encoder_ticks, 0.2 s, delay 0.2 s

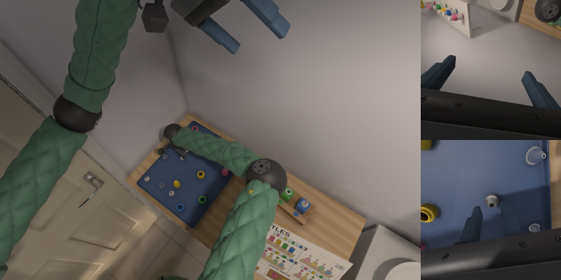R joints 80 16 -113 80 -96 63 -84, 812 28 56, 0 0 -100, 48 88 0, 30. L joints 91 -6 -35 86 -95 97 -115, 659 -282 913, 0 -75 -67, 42 61 -68, 110. Torso joints 918. Base. Camera 335 -315 1169, 46 17 -87, 25 -97 -6
2957,2235,766,2954,950,2767,1088,30,3089,1979,1653,3026,971,3149,744,110,918,0,0,2048

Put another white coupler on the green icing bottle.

2956,2234,766,2953,949,2765,1089,30,3089,1979,1653,3026,971,3149,744,110,918,0,0,2048
